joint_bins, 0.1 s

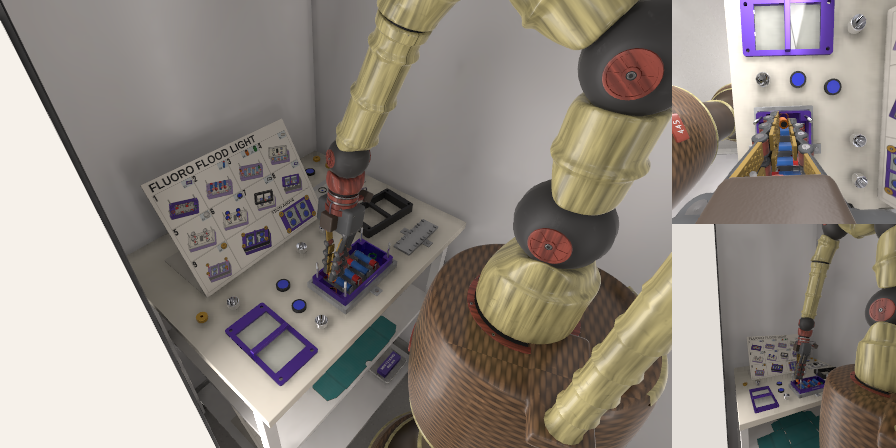R joints 17 0 51 109 28 22 -114, 412 -66 92, 5 17 -98, 95 -32 0, 14. Torso joints 336. Base. Camera 166 514 775, 29 -70 -66, -93 -38 0

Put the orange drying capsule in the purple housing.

128 130 132 125 131 126 124 18 128 128 128 128
